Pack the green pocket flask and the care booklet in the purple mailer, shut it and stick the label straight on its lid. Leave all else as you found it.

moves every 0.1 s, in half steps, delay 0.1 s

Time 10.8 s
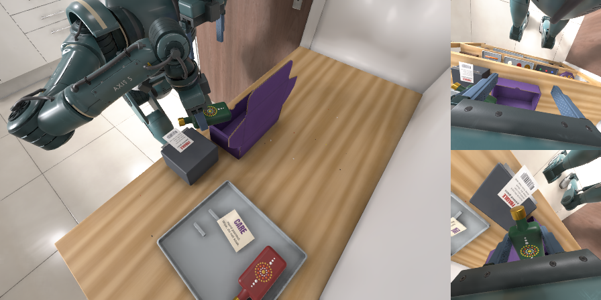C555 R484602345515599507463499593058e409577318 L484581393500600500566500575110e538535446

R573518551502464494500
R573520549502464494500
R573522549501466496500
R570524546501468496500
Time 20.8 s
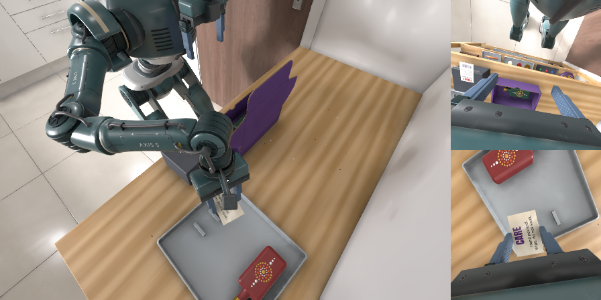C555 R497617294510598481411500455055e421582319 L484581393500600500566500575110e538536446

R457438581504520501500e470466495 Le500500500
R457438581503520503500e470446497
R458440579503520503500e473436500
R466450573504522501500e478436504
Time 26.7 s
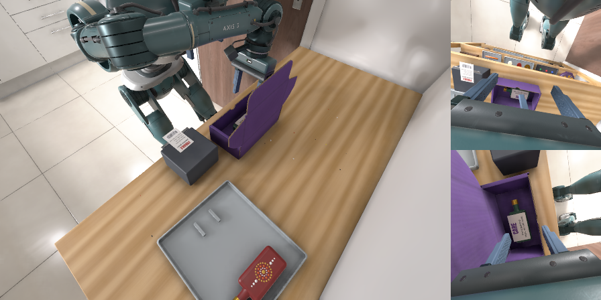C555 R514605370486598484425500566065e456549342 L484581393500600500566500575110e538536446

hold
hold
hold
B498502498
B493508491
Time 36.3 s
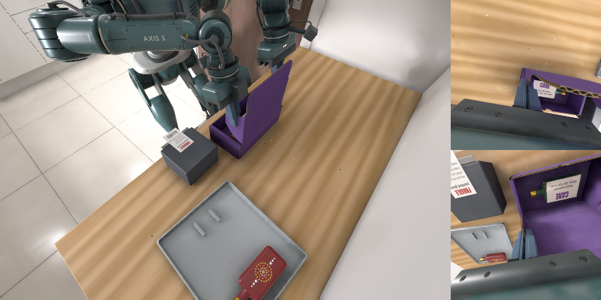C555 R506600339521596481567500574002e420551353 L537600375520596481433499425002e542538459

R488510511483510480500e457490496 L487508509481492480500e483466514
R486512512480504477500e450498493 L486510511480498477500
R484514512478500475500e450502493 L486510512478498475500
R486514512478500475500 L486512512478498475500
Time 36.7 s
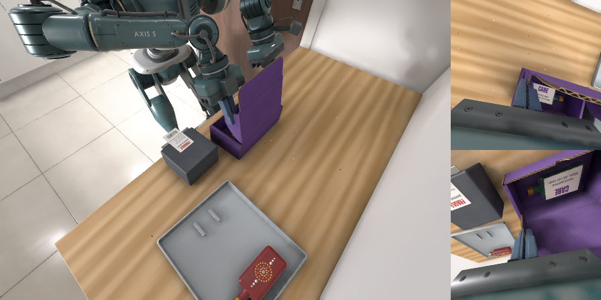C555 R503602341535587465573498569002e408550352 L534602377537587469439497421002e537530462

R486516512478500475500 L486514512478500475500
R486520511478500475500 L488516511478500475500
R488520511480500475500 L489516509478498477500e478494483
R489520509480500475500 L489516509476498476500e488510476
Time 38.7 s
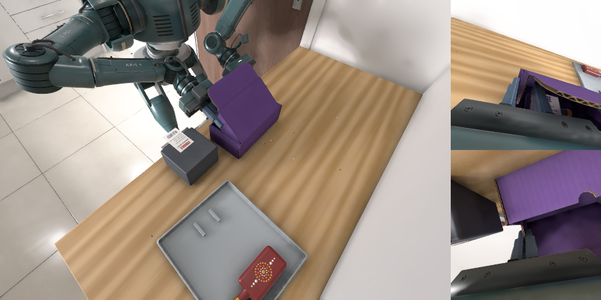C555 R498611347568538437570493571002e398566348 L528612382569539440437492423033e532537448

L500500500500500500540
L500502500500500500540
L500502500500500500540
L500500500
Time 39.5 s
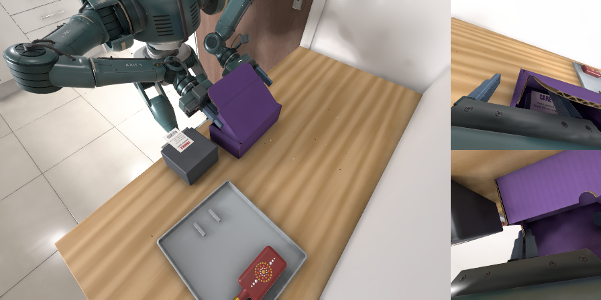C555 R498611347568538437570493571002e398566348 L528612382570539440437492423100e532537448

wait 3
L498500501
L494498507
L485492514
L477486522
L480484534
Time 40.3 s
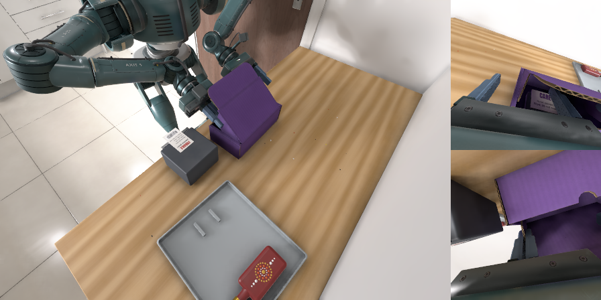C555 R498611347568538437570493571002e398566348 L527611384569539440437492423100e531536449

L487484544
L509492553e513482527
L527496556e538494541
L544498549503504505500e563506562
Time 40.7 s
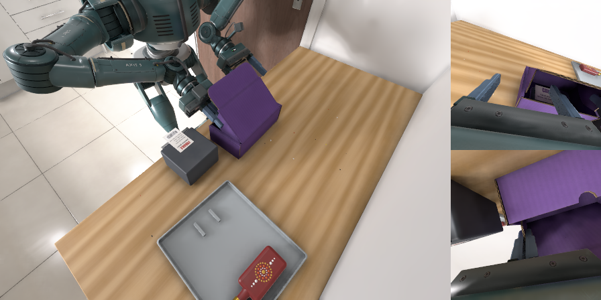C555 R498611347568538437570493571002e398566348 L525608395569539440437492423100e535533455

L553494532506508508500e569502585
L559486513507514512500e575510612
L560482495509520517500e580528632
L556478481510524522500e570540629
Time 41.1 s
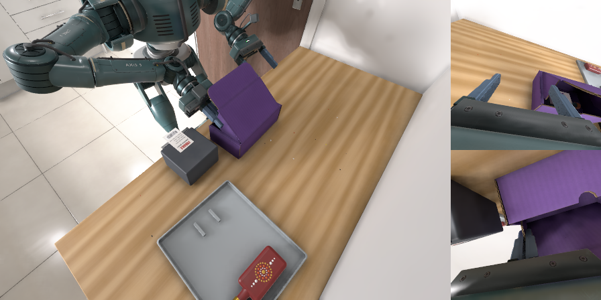C555 R498611347568538437570493571002e398566348 L535606400563545437433491426100e547534471

L545476469510526522500e548542604
L529480459510528522500
L513482450510528524500
L500482444508528523500
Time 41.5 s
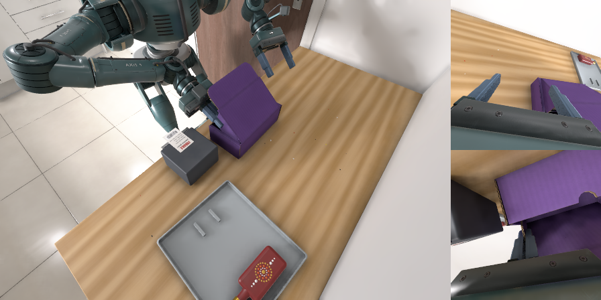C555 R498611347568538437570493571002e398566348 L545601393538561430421483441100e558541493

L492486441508528521500
L490488443510528522500
L490488443510526524500
L484494443508528523500
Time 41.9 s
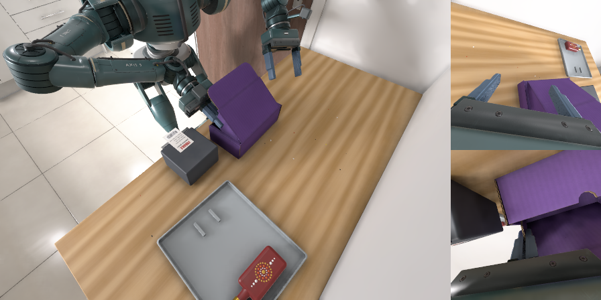C555 R498611347568538437570493571002e398566348 L544598382516569429415474455100e557540490

L475504443508528521500
L465516442508528523500
L455524441508528523500
L453530440506528523500
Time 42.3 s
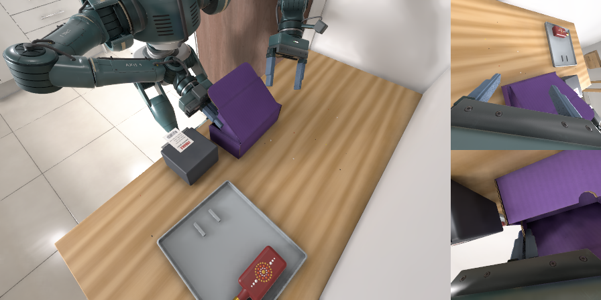C555 R498611347568538437570493571002e398566348 L539598369489573433413460471100e558548479

L451532442506528523500
L452532444506528523500
L454532451505524518500
L461534463504516514500
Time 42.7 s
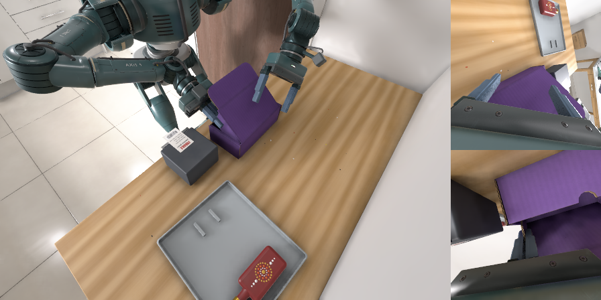C555 R498611347568538437570493571002e398566348 L528605356462572442417446487100e556562463

L469532478502510509500
L477526493501506504500
L485520502
L491514503
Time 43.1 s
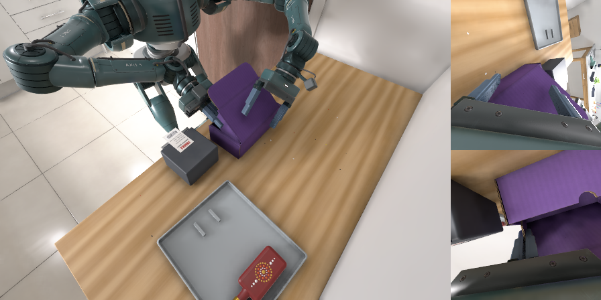C555 R498611347568538437570493571002e398566348 L521612351452570448420440494100e552570455

L497508503
hold
hold
hold
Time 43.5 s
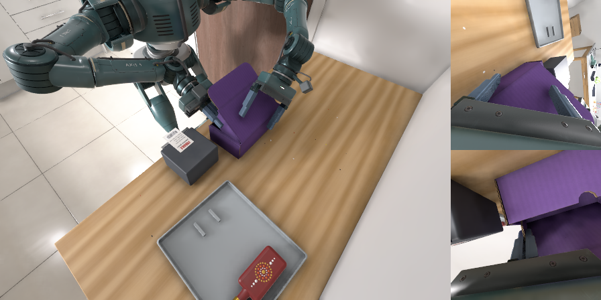C555 R498611347568538437570493571002e398566348 L520613351452570448420440493100e552571455

R500502500500500500514
hold
R502500501
hold
hold
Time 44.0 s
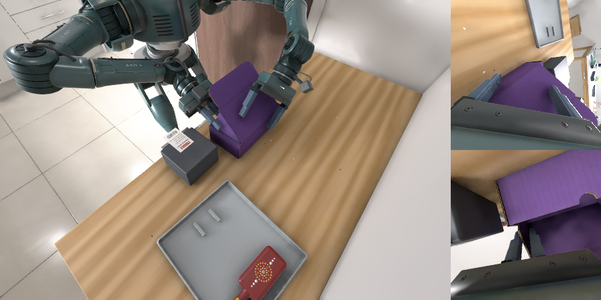C555 R498612347568539437570493571016e398567348 L520613351452570448420440493100e552570455

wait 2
R498498501
R492496506
R483490514
R476484524501500502500
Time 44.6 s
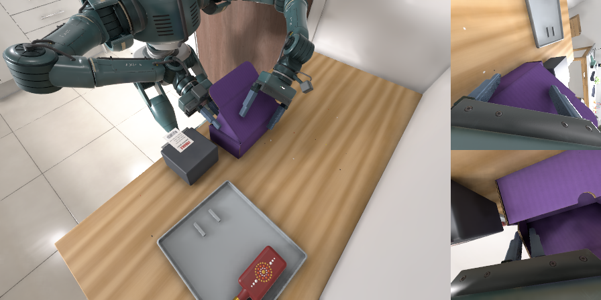C555 R497611348568539437570493571016e397566348 L520613351452570448420440493100e552570455

R472478531505500506500e484476504
R473472534507500511500e489464507
R481470536511500518500
R492466539516498524500
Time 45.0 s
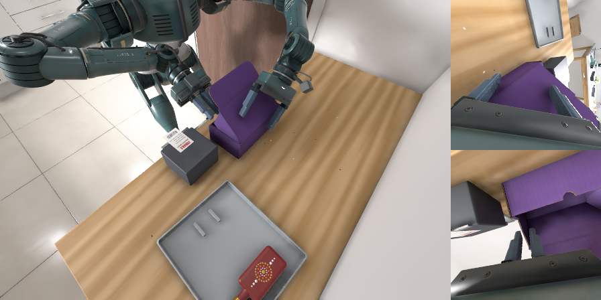C555 R491607354566543439570493571016e394562349 L520613351452570448420440493100e552570455

R501460546519496527500
R504458551521496527500
R506454558521498529500
R511454560521498529500
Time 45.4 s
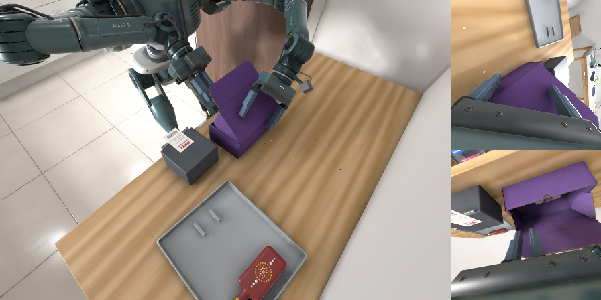C555 R491597365556565449569497572016e400547353 L520613351452570448420440493100e552570455

R519454556521496527500e545448526
R525458543520496525500e545458524
R534462527517496520500e548472521
R536472513512498514500
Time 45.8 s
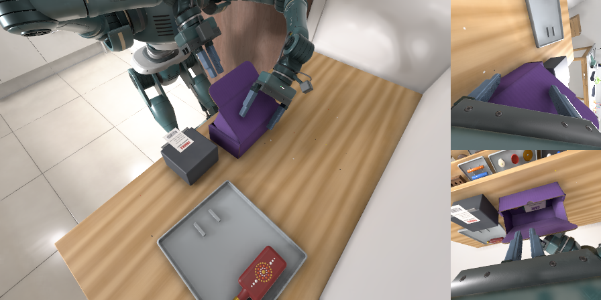C555 R495588375544580459568500573016e408539357 L520613351452570448420440493100e552570455

R530482503508500509500
R519492499503500505500
hold
hold
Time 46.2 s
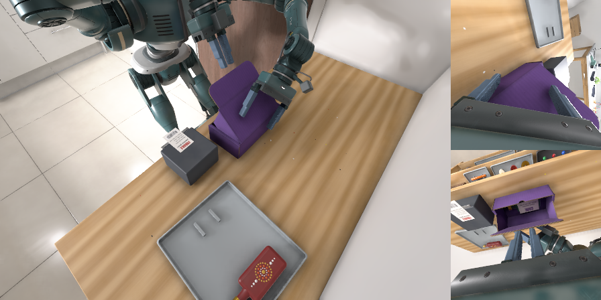C555 R501583377537586465567501574016e415537359 L520613351452570448420440493100e552570455

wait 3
R501500498
hold
R499500498
hold
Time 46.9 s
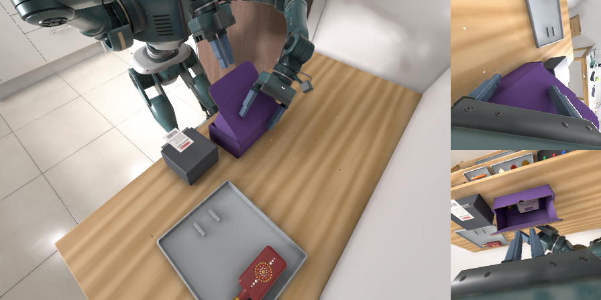C555 R501583377538586465567501574016e415537359 L520613351452570448420440493100e552570455

R500500500
hold
R502506501
R502512499
R505520497501500498500
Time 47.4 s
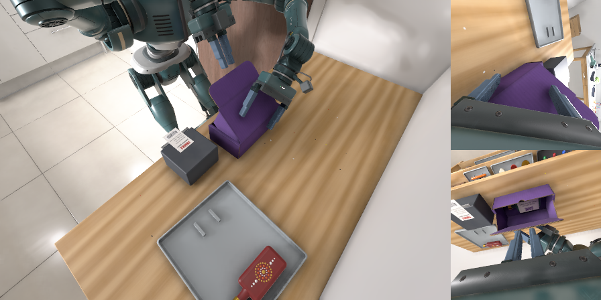C555 R501584377538586465567501574016e415538359 L520613351452570448420440493100e552570455

R507524496
R506522495499500498500
R506518495497498495500
R506520493497500495500
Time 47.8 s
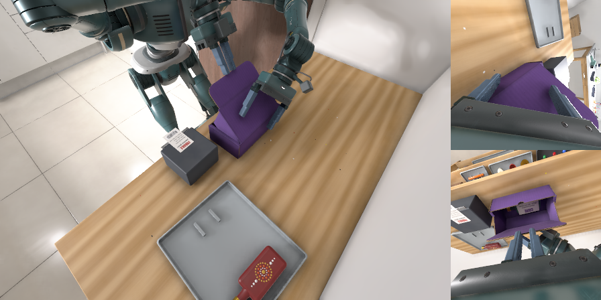C555 R502588376539585465567500574016e416539358 L520613351452570448420440493100e552570455

R507522492497500497500
R504522495495500494500
R504524495493500494500
R504528495493500494500
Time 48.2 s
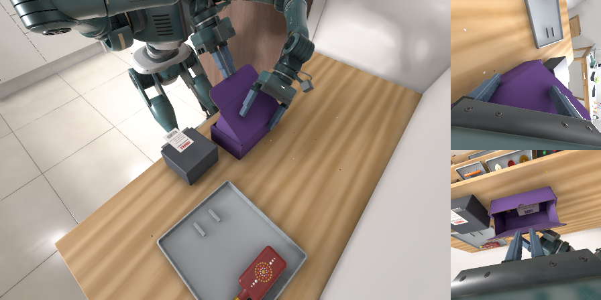C555 R502591376543582462567500574016e416541357 L520613351452570447420441494101e552570455

R503530497494500492500
R502532494494500492500
R504534495492500491500e503508497
R506536493491500489500e507508498
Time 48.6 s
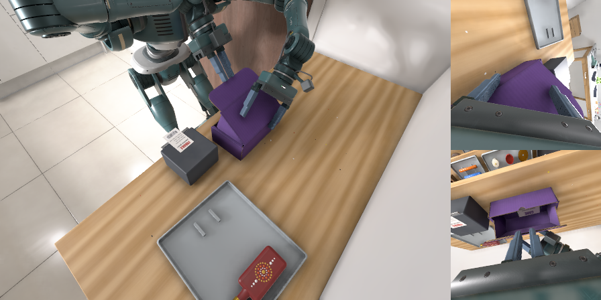C555 R501595377546578458567500575016e415542357 L521613351453570447419441494102e552570455

R509536492489500486500
R512538489489500486500
R512538487488500486500
R515534484486502485500
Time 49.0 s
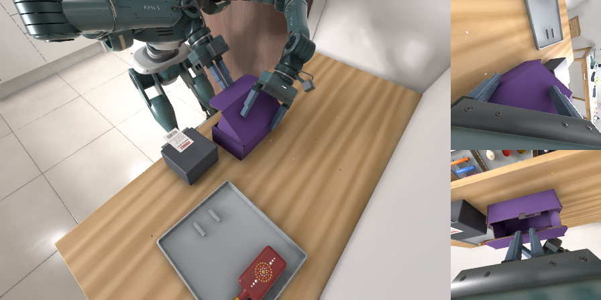C555 R502603377553570453567500575016e418546355 L521613351452570446420441494102e552571455

R518530482486502483500
R520526481488500484500
R521524479488500486500
R521520479488500486500
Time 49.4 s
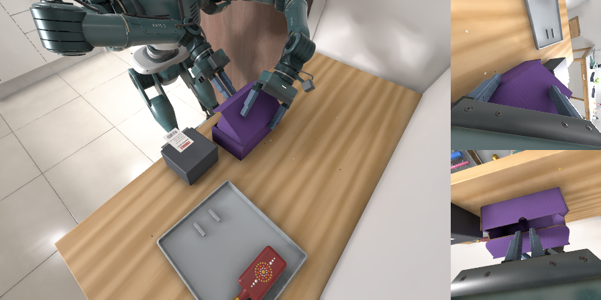C555 R505610374560559446567500574016e422552354 L521612351452570447420440493101e552570455

R520516481489500488500e515516498
R515512484492500491500e511512499
R512506487493500494500e508508500
hold
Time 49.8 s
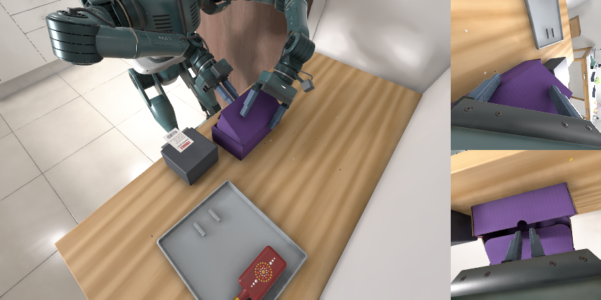C555 R508613371564551443567500574016e425554354 L521613351452570447420441493101e552570455

hold
hold
R504500495501500498514 L493506502500502500500
R507500492 L493506502501506498500
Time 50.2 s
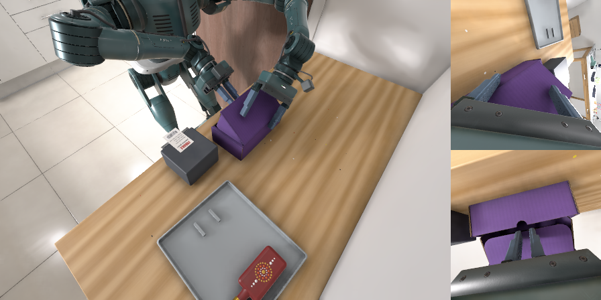C555 R509613370565550442567500575021e425555354 L521613351453570447420441494101e552570455

R509500490 L493508502499508498500
R509500492 L491510502497510495500
R504500495 L491514503498510493500
R498498499 L491516503501512490500
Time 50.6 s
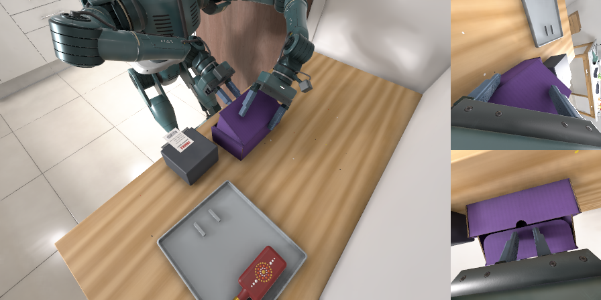C555 R510613369565550442567499575030e425555354 L520613351452570448418443499101e552571455

R489494507 L491518503506512485500
R481488515 L493516504510510480500
R472478519498500501500 L494516507512508481500
R464470514495498503500e477470501 L498514506514508481500
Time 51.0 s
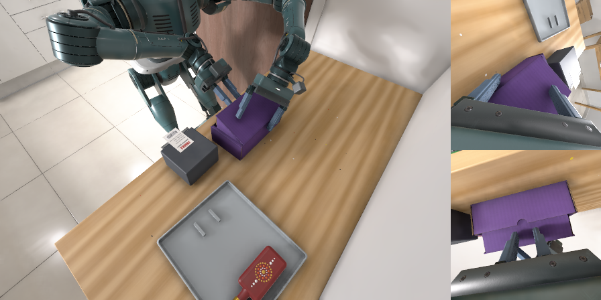C555 R506612372565550442567500575030e424555354 L519616352457578454412453503100e550569453

R463458483490492505500e442464497 L499514504519508478500
R465450448483488508500e408466494 L499518502523506473500
R468446426479484508500e388474496 L499516502520504475500
R471442416476482510500e380482502 L501516502518502480500
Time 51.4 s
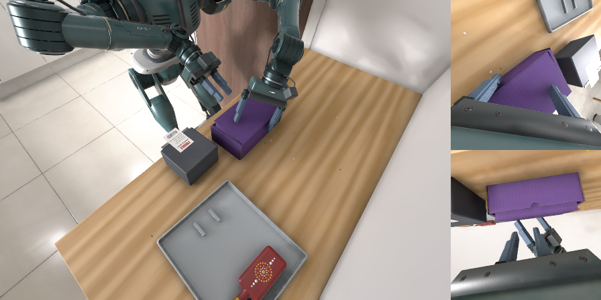C555 R498600363567546442560512579030e406547353 L518619353470590469405469502100e542564445

R471440414476482510500e385490510 L502514501512502487500
R472440412476482512500e393498516 L502512501507502492500
R471442414476482512500e402522513 L502508501504500495500
R471442414476482510500e412530514 L502506501
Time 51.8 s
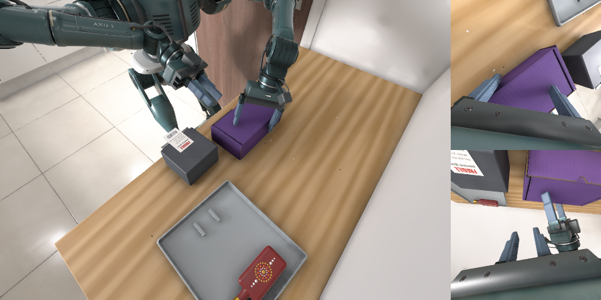C555 R492589347571542443548529582030e387546355 L518620353475593475403474502100e539563442

R469444416474484509500e425534513
R464450425474484511500e431534515
R446472449471482512500e428552518
R430494475469482512500e415566527
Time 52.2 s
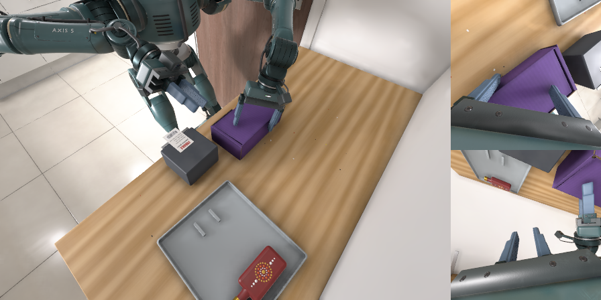C555 R484577330575537445535548581030e370553358 L518621353475594475403475501100e539563442

R417512492467482511500e411586538
R412520503466484511500
R408524506466484511500
R410524507467484511500
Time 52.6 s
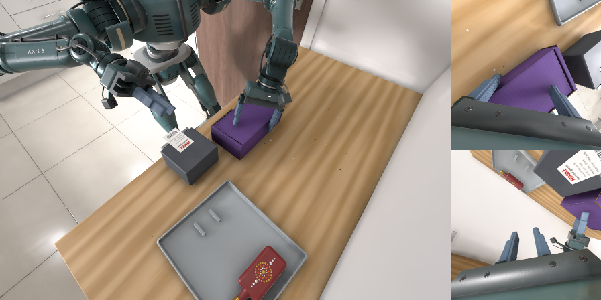C555 R465580329579531447520569570030e351571367 L518620353475594475403475501100e539563442

R412524507467484513500
R422530508465484513500
R451546517466484511500e465552575
R481564528466484511500e479536556
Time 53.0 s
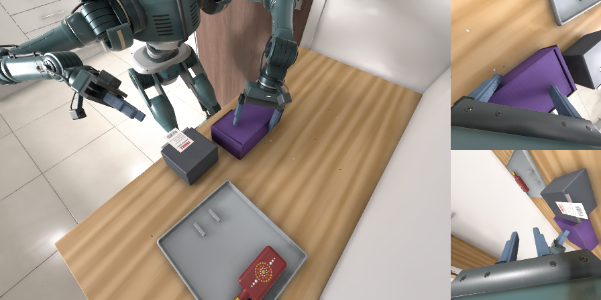C555 R448587331583524450506585552030e336590385 L518620353475594475403475501100e539563441

R506576535466486511500e489530538
R518578539466488511500e499532525
R516558530475492507500
R511536518486494504500
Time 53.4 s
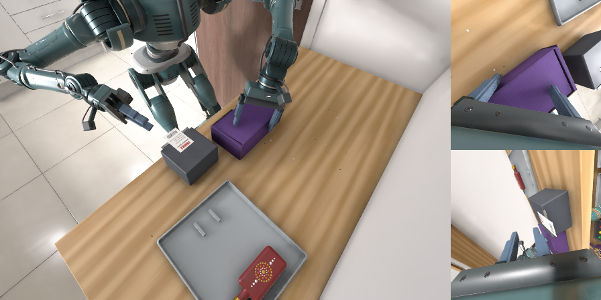C555 R449604339586518452495596527030e334600396 L518620353475594475403475501100e539563441

R507526512491496503500
R507524511491496503500
R507524511491496502500
R506524508491498502500e498500499
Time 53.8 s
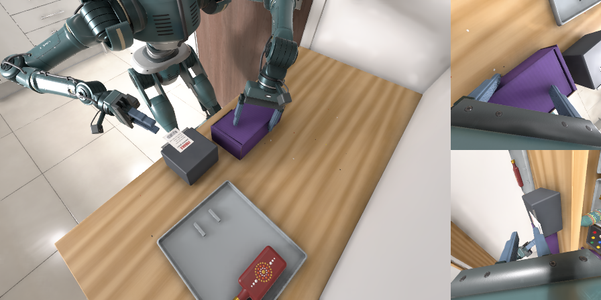C555 R451609342587516454492598520030e334603397 L518620353475594475403475501100e539563441

R505524510493498504500e496474486
R505524510493496504500e496462480
R505520510493496502500e498462479
R505520510493498502500e501464475
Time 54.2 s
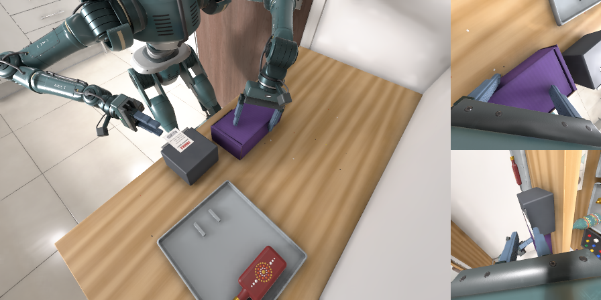C555 R452614344588515455490599514030e333596394 L518620353475594475403475501100e539563441

R505516510493498502500e503466476
R505510506496498501500e503478482
hold
hold
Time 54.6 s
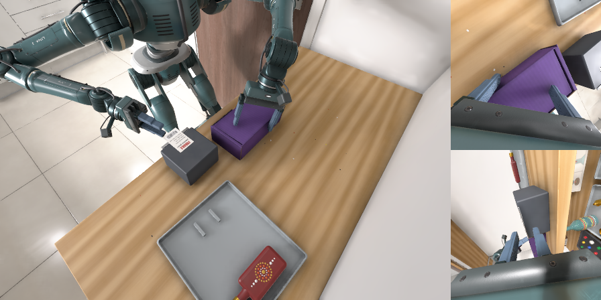C555 R453616345588515455489599510030e334592390 L518621353475594475403475501100e539563441

R500498500
hold
hold
R505502497 L502500499
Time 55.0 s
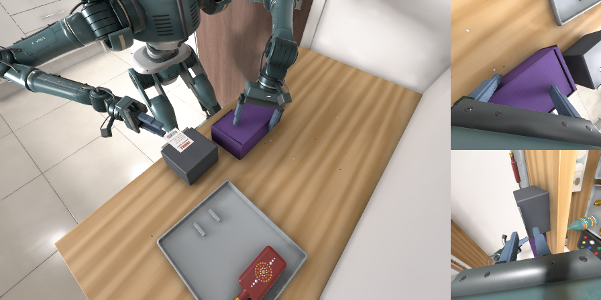C555 R453616345588514455489599510030e334592390 L518620353475594475403475501100e539563441

R510502495e508488479 L505494497
R515502490e515474465 L506480495
R522502490501500502500e524470453 L506468495
R524502488e527470452 L506460495
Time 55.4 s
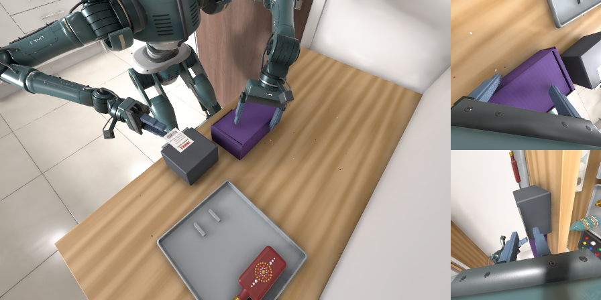C555 R456616344588515455489599510030e336589386 L519618352476594475403475501100e538562441

R522500488e527474458 L506456495
R517500491e520478468 L503464497
R510500495e514486481 L501476498
Re504494493 L499488498
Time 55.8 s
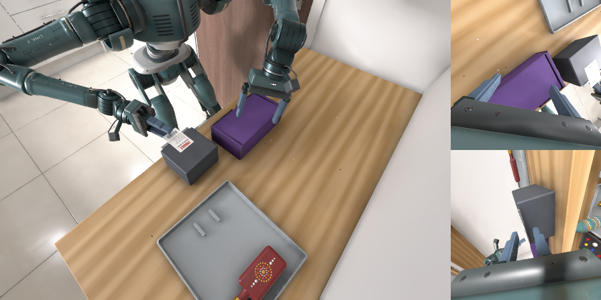C555 R460616341588515455488599510030e341583377 L520610352476594475403475501100e537559441

L500496500
L500500500
hold
R500500500500500500470 L500500500
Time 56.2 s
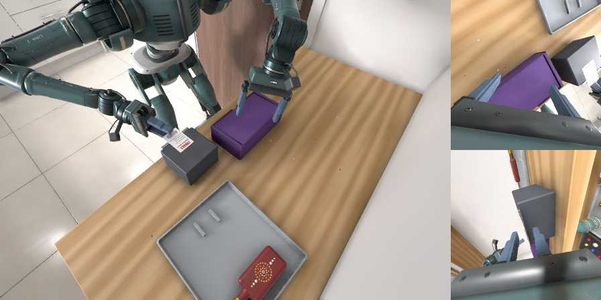C555 R460616341588516455488599511030e342582376 L520608351476594475403475501100e536558441

hold
hold
hold
hold
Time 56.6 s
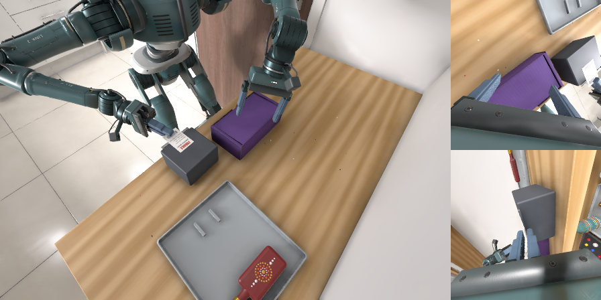C555 R460616341588515455488599510001e342583376 L520608351476594475403475501100e536558441

hold
hold
hold
R498502501 L502500501500496500460
R496498505 L502498501502490499460
